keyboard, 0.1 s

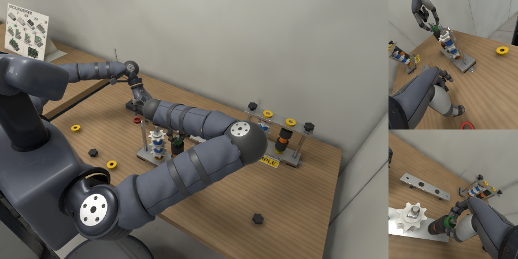R -33 662 651, -1 100 -1, 71 1 70, 25, tips 15 25 124, 24 65 125, 7 64 125, -11 43 56, -22 42 51. L -213 759 875, -11 99 -11, -72 0 70, 46, tips 15 -5 124, 15 -88 126, 7 -44 74, -10 -40 66, -22 -39 60. Camera 849, 3 69 73, 100 -4 0

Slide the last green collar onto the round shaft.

R> f3 x14 L> x1
